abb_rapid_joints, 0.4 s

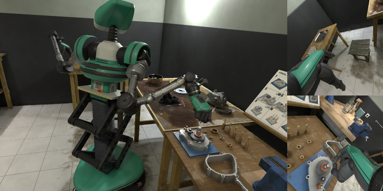R joints -39 7 92 130 26 -101 54, -36 -633 137, 0 -1 -100, -48 -88 1, 0, tips 17 36 106, 19 53 108, 7 45 65, -10 42 58, -22 42 52. L joints 5 50 79 90 59 -115 -44, 241 677 226, 0 0 -100, -100 0 0, 96, tips 15 12 123, 21 -106 124, 4 -106 125, -13 -107 122, -28 -104 102. Torso joints 201. Base. Camera -838 -746 581, 81 44 -39, 50 -86 6
T_ROB_R: MoveAbsJ [-38.7,7.0,92.4,129.8,25.6,-100.6,54.1], vmax, fine, tool0;
T_ROB_R: g_MoveTo 0.0;
T_ROB_R: Set_thumb [17.4,36.4,105.9];
T_ROB_R: Set_index [18.9,53.1,107.7];
T_ROB_R: Set_middle [6.8,44.8,64.5];
T_ROB_R: Set_ring [-10.0,41.5,57.6];
T_ROB_R: Set_little [-21.8,41.7,52.2];
T_ROB_L: MoveAbsJ [4.8,50.0,78.8,90.2,58.7,-115.0,-43.8], vmax, fine, tool0;
T_ROB_L: g_MoveTo 96.0;
T_ROB_L: Set_thumb [15.0,12.0,123.1];
T_ROB_L: Set_index [21.1,-105.7,124.2];
T_ROB_L: Set_middle [4.0,-106.2,125.3];
T_ROB_L: Set_ring [-12.6,-106.9,121.5];
T_ROB_L: Set_little [-28.1,-104.4,102.2];
Set_torso [200.6];
Set_base [0.0,0.0,0.0];

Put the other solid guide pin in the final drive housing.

T_ROB_R: MoveAbsJ [-39.2,-3.2,86.3,128.3,17.5,-95.8,65.2], vmax, fine, tool0;
T_ROB_R: g_MoveTo 0.5;
T_ROB_R: Set_thumb [18.3,40.2,104.3];
T_ROB_R: Set_index [19.9,49.9,105.9];
T_ROB_R: Set_middle [6.8,45.0,64.6];
T_ROB_R: Set_ring [-10.4,40.9,58.3];
T_ROB_R: Set_little [-21.5,41.7,52.0];
T_ROB_L: MoveAbsJ [4.8,49.9,78.8,90.2,58.7,-115.1,-43.7], vmax, fine, tool0;
Set_base [0.1,0.0,0.0];
